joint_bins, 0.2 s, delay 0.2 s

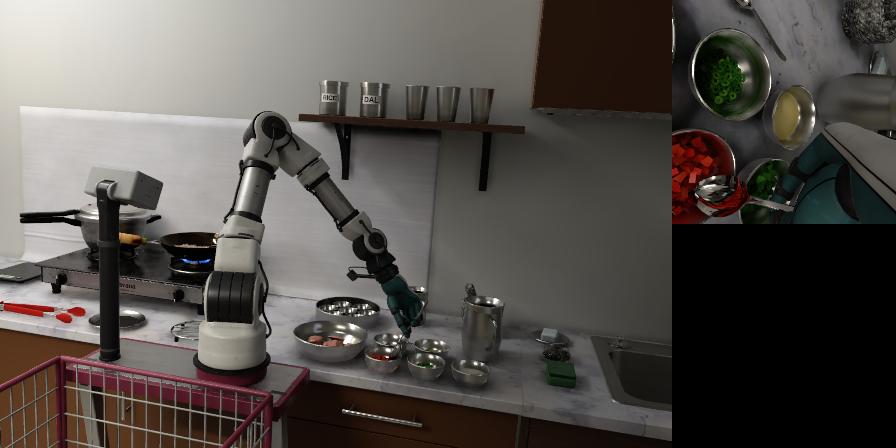R joints -15 32 -66 134 2 9 -28, 523 -460 110, -63 -33 -71, 74 -53 -41, 0, tips 16 43 122, 22 56 126, 5 33 90, -10 43 110. Camera -990 -666 641, 95 25 -17, 27 -96 5

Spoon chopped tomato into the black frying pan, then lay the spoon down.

164 116 158 125 136 132 117 0 128 128 128 128 128 128 128 128 128 128 128 128
